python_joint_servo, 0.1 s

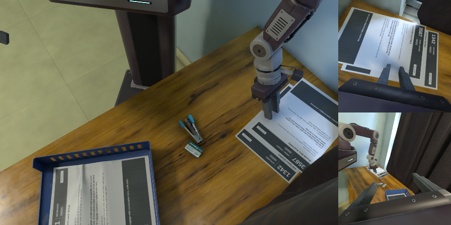R joints 32 45 98 60 94 3, 424 -151 409, 9 97 -24, 88 4 47, 110. L joints 65 76 115 -8 -36 -4, 241 523 20, 25 34 -91, 81 -59 0, 27. Torso joints 758. Camera 692 286 792, -45 -11 -89, -19 98 -3
right.servo_j([0.567, 0.792, 1.711, 1.046, 1.649, 0.058])
right.gripper.move(0.110)
left.servo_j([1.134, 1.332, 2.001, -0.141, -0.629, -0.065])
left.gripper.move(0.027)
torso.move(0.758)

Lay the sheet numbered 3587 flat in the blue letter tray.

left.servo_j([1.133, 1.335, 1.999, -0.140, -0.629, -0.066])
left.gripper.move(0.023)
